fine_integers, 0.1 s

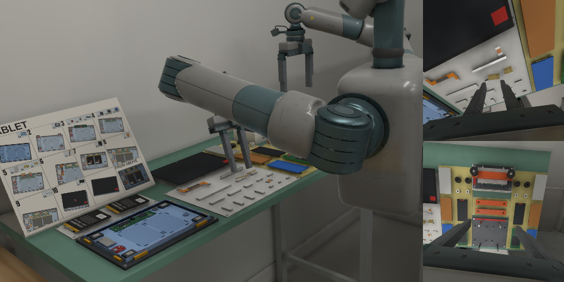R 512 -511 201, 0 0 -100, -25 -97 0, 128. L 508 -102 38, -35 18 -92, -46 -89 -1, 41. Base. Camera -238 1055 548, 57 -77 -29, -82 -57 -8
51244,-51106,20100,-31152,4009,3,12800,50751,-10202,3806,-29005,6969,5907,4078,0,0,0

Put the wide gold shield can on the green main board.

51243,-51096,20099,-31159,4011,6,12800,50670,-10651,3407,-29128,6596,5954,4078,-3,5,1
